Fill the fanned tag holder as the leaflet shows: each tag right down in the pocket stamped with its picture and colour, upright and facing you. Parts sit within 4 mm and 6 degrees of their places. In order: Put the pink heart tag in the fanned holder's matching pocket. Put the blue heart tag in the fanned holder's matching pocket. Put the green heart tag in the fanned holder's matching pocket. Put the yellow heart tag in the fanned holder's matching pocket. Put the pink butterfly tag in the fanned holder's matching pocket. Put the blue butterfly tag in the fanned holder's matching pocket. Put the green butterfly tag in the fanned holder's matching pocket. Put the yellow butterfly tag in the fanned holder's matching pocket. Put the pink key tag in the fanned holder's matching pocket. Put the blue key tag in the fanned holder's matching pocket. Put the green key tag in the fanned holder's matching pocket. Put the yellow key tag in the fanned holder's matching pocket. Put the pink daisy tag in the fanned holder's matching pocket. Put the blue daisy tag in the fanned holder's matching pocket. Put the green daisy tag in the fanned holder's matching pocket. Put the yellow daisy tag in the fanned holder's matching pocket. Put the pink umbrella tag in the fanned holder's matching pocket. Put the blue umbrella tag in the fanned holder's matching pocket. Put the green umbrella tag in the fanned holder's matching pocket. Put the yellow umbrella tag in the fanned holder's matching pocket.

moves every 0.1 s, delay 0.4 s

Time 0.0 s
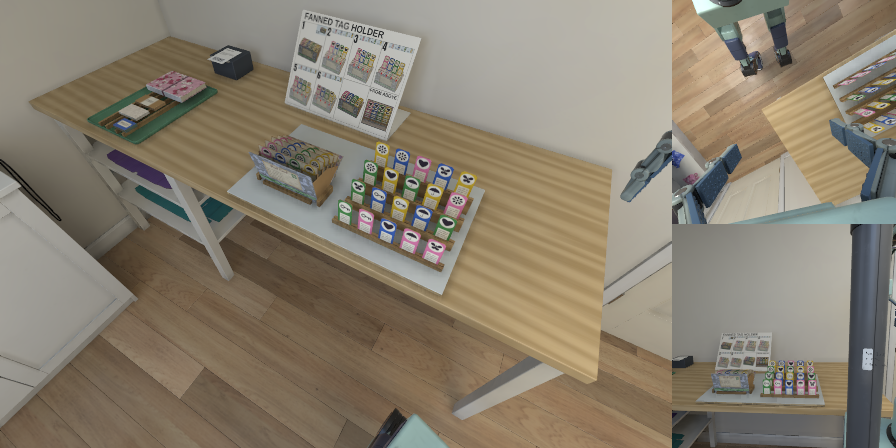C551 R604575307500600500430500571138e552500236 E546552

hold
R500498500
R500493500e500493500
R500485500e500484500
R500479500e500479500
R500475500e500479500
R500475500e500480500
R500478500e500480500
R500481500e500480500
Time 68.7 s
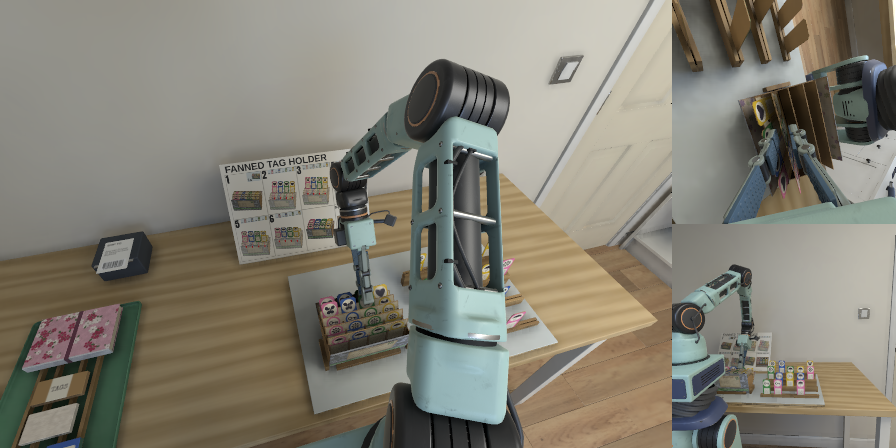C545 R517666357515582444522442421020e535545342 E485545

R542484525508501502500
R549494521509500502500
R551499519510499502500
R551500518510500502500
R552499518510500502500
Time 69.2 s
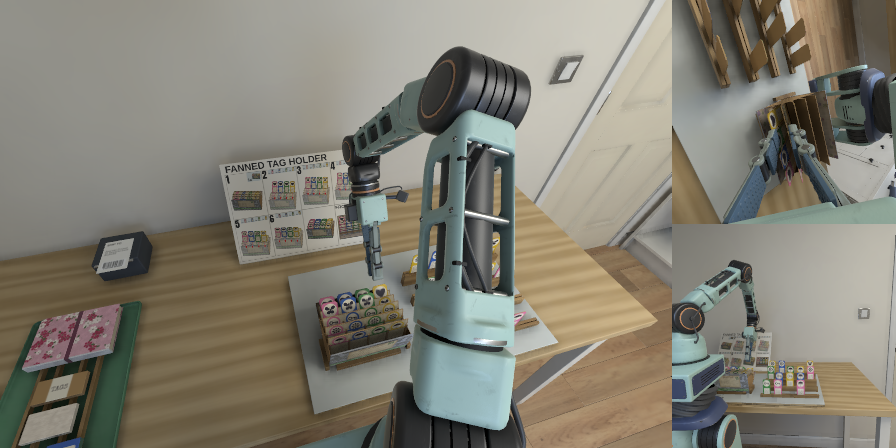C545 R525654368513585449522448418020e538541339 E485545

R551499518510500502500
R552499519510500502500
R552499519510499502500
R552499518510499502500
R552499518510500502500
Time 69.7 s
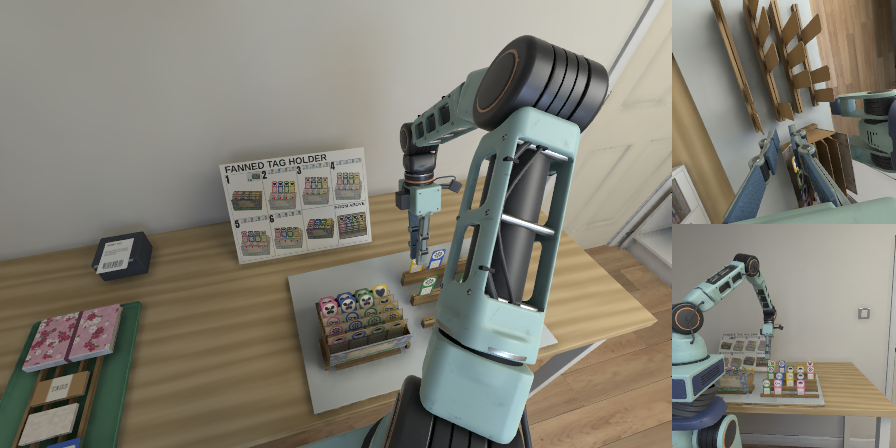C545 R553654378509593465524464410020e551536332 E485545

R552499519510500502500
R551499519510500502500
R551499519510500502500e529514491
R549500518510500502500
R539503514508500502500
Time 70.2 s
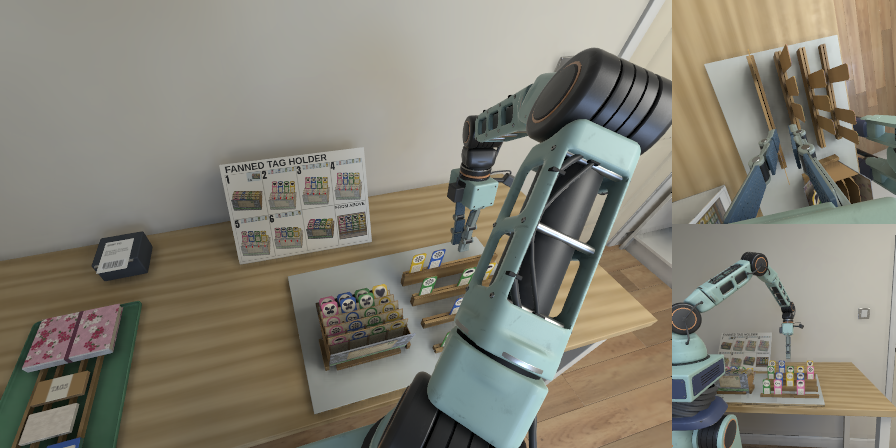C545 R582653388504598483526482405020e565538327 E485545

R526506509505500501500
R512505505503500500500
hold
hold
hold
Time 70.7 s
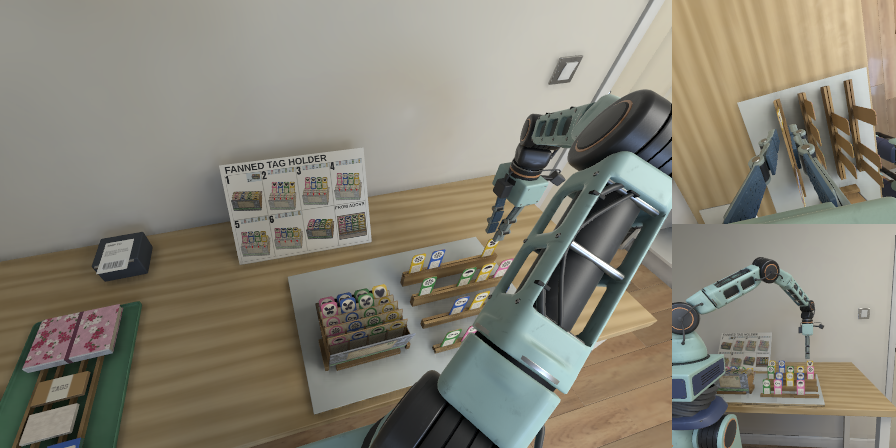C545 R606654397500600498526498403020e579546323 E485545

R500508501
R500515501
R499517501
R499514500
R500508500
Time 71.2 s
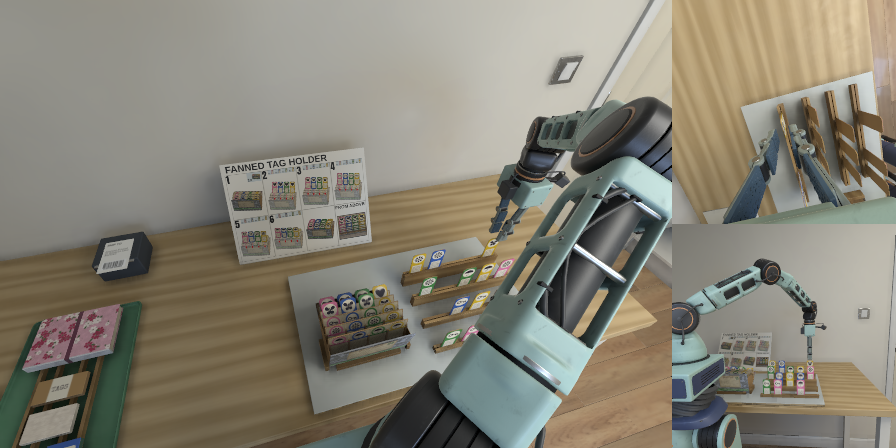C545 R608655398500600500526500403020e581548323 E485545

hold
R500500500
R500500500500500500480
R500500500
hold
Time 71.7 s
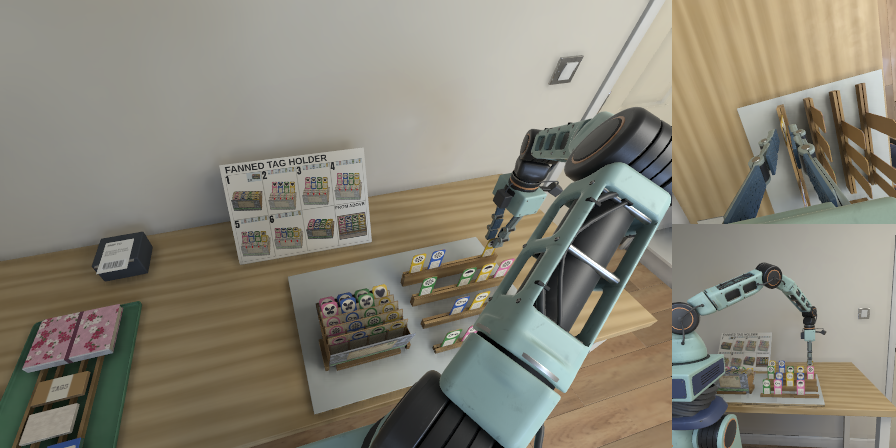C545 R608662398500600500526500403020e581552324 E485545

hold
hold
hold
R500486500
R499470500
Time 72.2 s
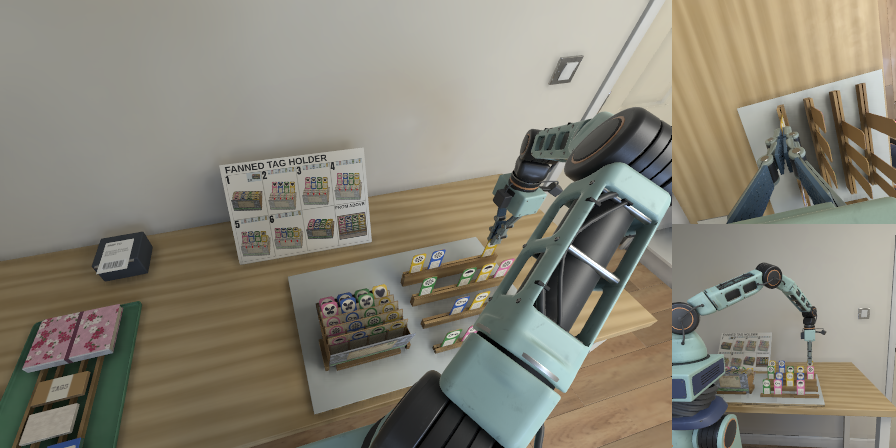C545 R608662398500600500526500403001e581552324 E485545

R493457498499500500500
R485454495497500499500
R471463491493500498500
R458477487490500498500
R449491486489500498500
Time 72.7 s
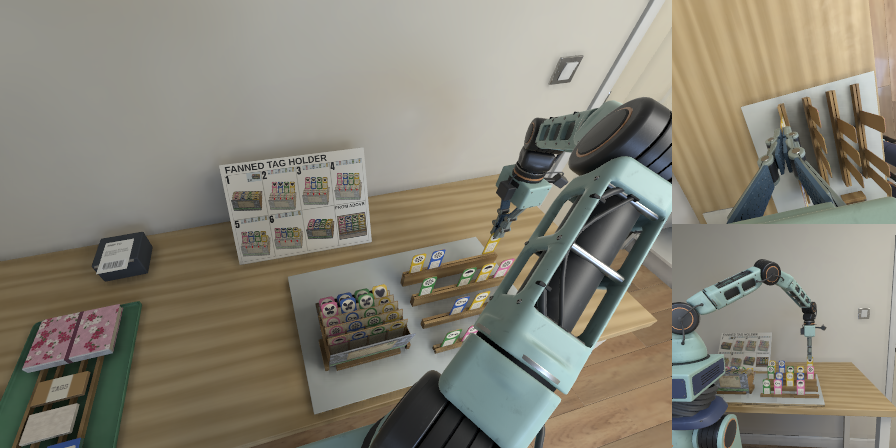C545 R608653398500600500526500403000e580548323 E485545

R446499485488500498500
R447504484488500497500
R448504484489500497500
R447504484489500498500
R446503485488500498500
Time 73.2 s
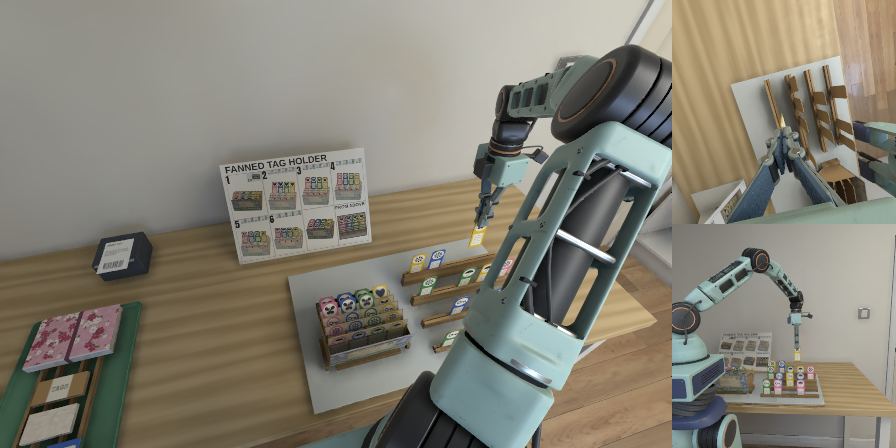C545 R584640391505599484526483405000e566535323 E485545

R447504485488501498500
R447504485489501498500
R447504484489500498500e479510516
R448504484489500498500e479513516
R451508483489500497500e478514516
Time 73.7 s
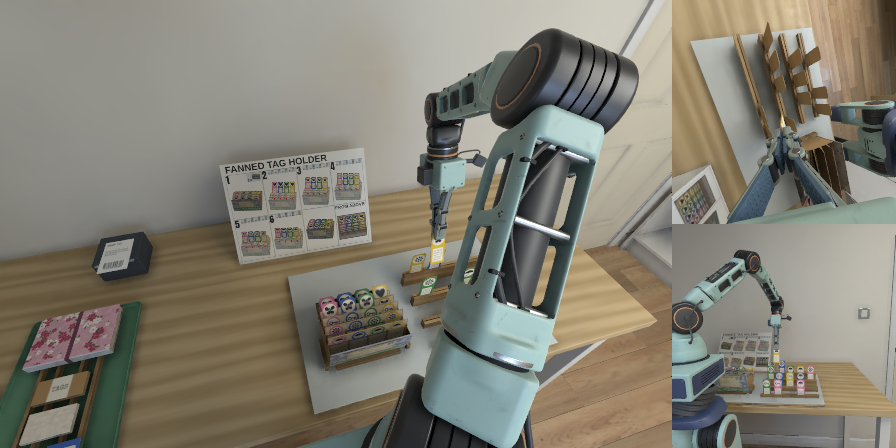C545 R558641383510593466525464410000e554534329 E485545

R455513480490500498500
R472518481494500499500
R491519484497500500500
R500512490
hold
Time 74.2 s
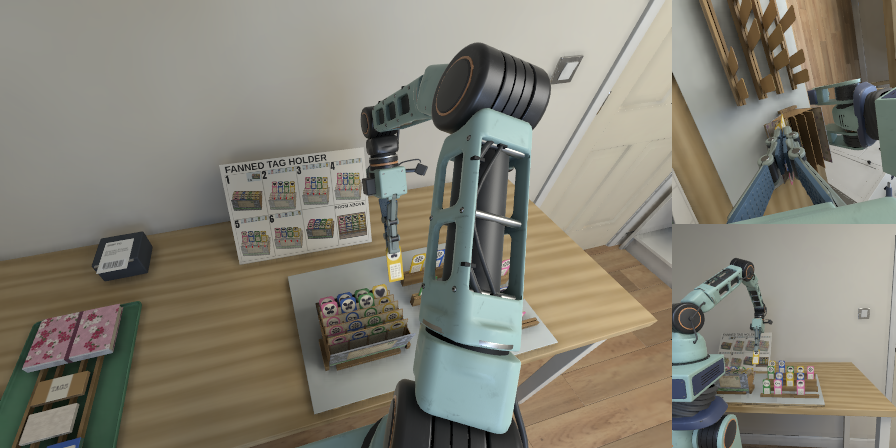C545 R530645374515584447522445419000e542539337 E485545

R500501500
hold
hold
hold
R500506499
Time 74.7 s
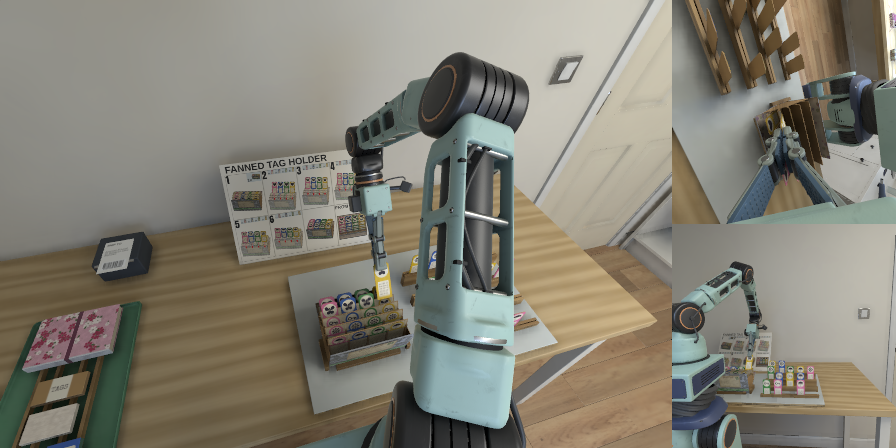C545 R526651368515581444522442422000e539542340 E485545

R500512497
R501513495500500499500
R502513493
R503517488
R504521484
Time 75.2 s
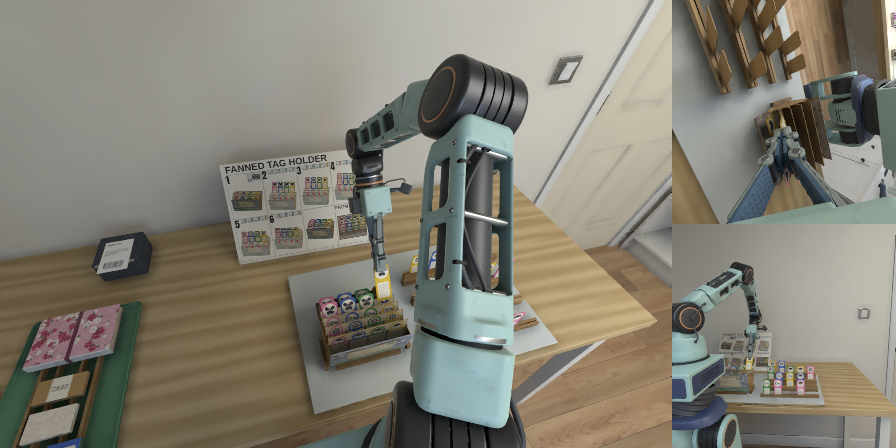C545 R526654368515581444522442422000e539544341 E485545

R504520485
R503517488
R502510493
R501504497500500500514
R501501499
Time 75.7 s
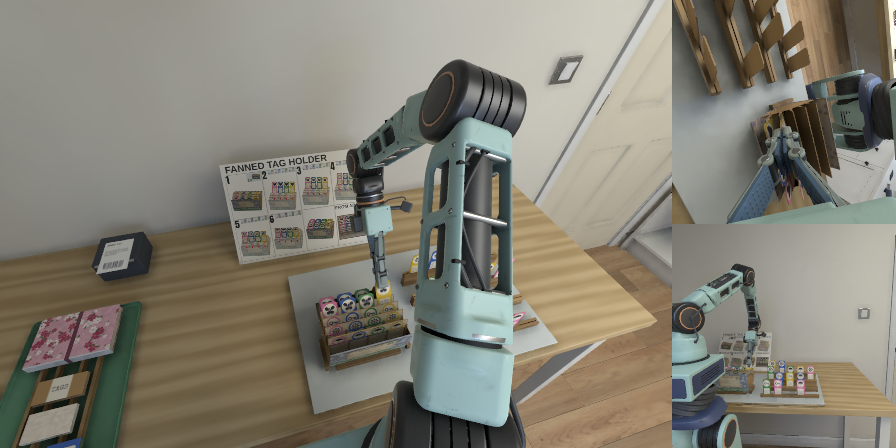C545 R527662362516581444521442422000e540545341 E485545

hold
R500500500
hold
hold
R498489508
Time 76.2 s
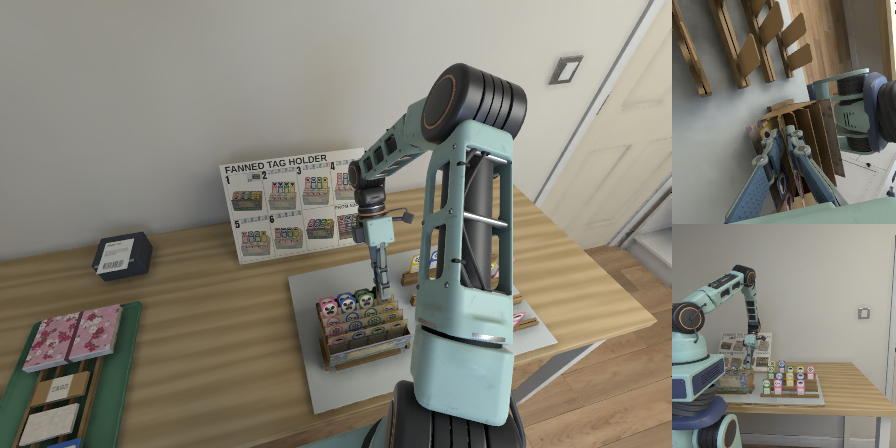C545 R528666359515581444521442422019e541546342 E485545

R500478514502500501500
R514475508507500502500
R532481497511500503500
R543491487513500504500
R546501480514500504500
R545506476514500504500
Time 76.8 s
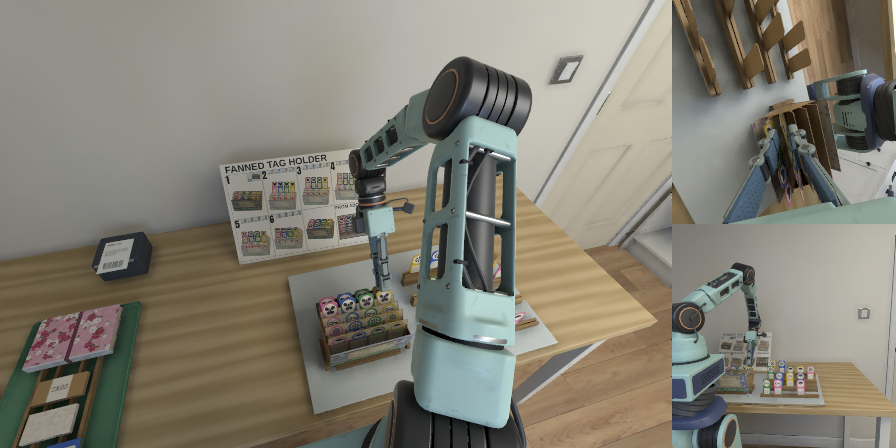C545 R530659362514584448522446419020e542540338 E485545

R547506475515500504500
R547506476515500504500
R546505477514500503500
R546505477514500503500
R545506477514500504500
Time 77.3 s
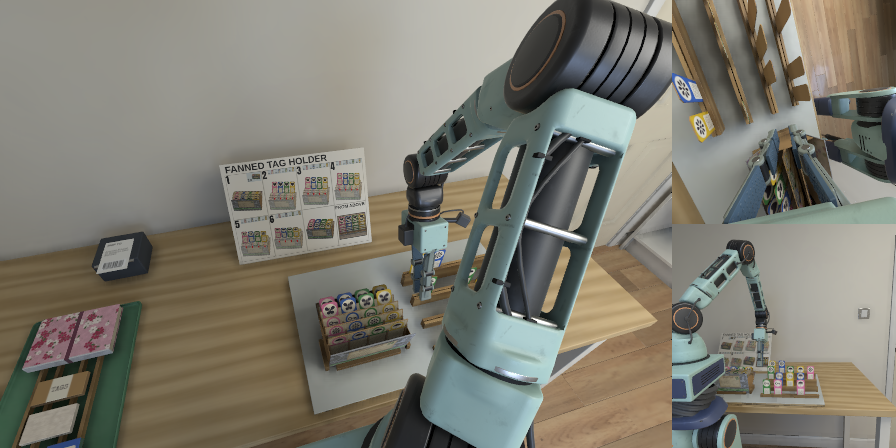C545 R555659352507596472525471408020e555523316 E485545

R534508482511500503500
R522510488507500501500
R510506495
R503502499
R500500501500500500500
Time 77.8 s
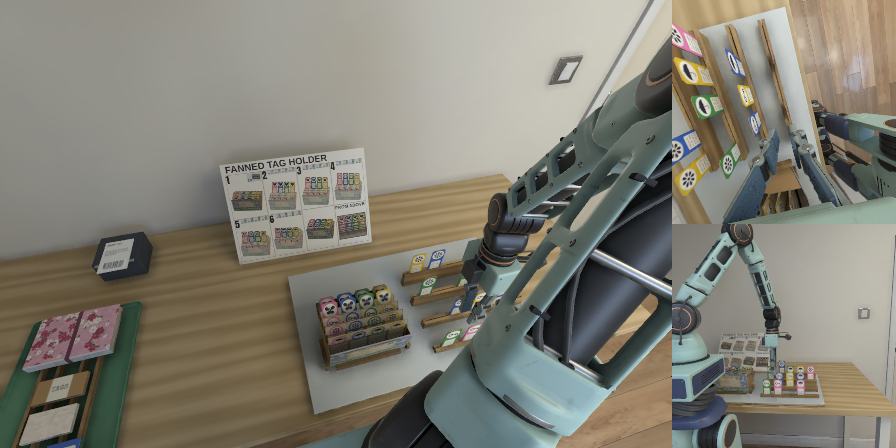C545 R577662341501600496526496404020e563517300 E485545

hold
R500500500
hold
R500500502 B499500500
R499500504 B496500500
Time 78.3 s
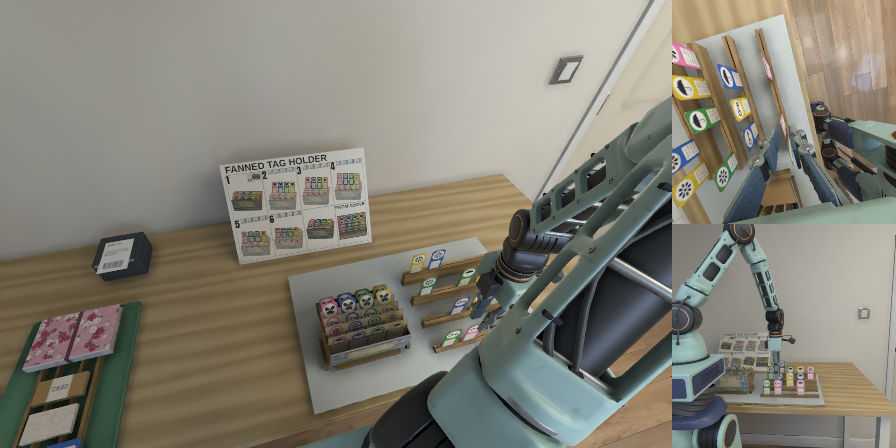C545 R581664339500600500526500404020e568518296 E485545

R498500507 B493500500
R498500509 B490500500
R497500511 B489500500
R496500512 B487500500
R496500513 B486500500
R496500514 B485500500
